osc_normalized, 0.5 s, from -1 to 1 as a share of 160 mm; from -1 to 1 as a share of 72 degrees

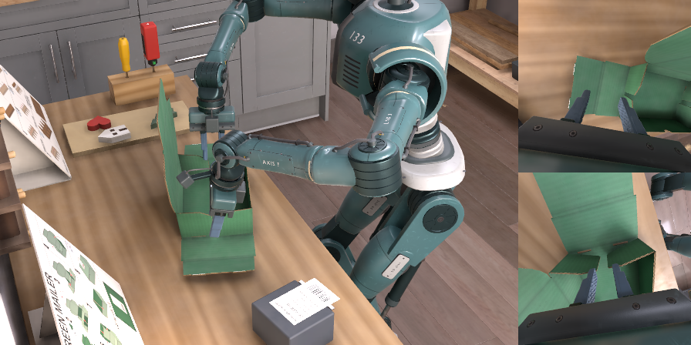R 458 -4 881, 2 14 -99, -100 -4 -3, 29. L 448 319 918, 22 -17 -96, 1 -98 18, 51. Base. Camera 377 1571 1877, -2 -83 -56, -100 4 -2

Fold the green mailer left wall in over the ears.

[0.002, 0.002, 0.007, 0.000, 0.000, 0.000, 0.46, 0.020, -0.431, -0.096, -0.108, -0.003, -0.012, -0.41, 0.000, 0.000, 0.000]
